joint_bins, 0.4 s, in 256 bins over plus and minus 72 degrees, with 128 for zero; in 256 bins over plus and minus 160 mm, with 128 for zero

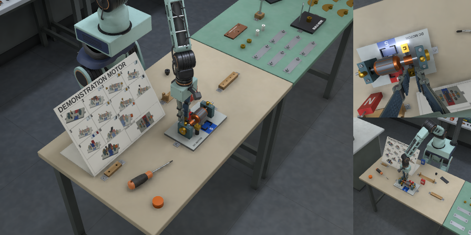R joints -1 45 -19 104 24 35 -33, 502 -120 71, 0 0 -100, 0 -100 0, 17. Torso joints 414. Base. Camera 1245 -1118 1301, -44 56 -71, 79 62 0

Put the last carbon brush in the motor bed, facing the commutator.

128 130 129 127 128 127 128 0 128 128 128 128
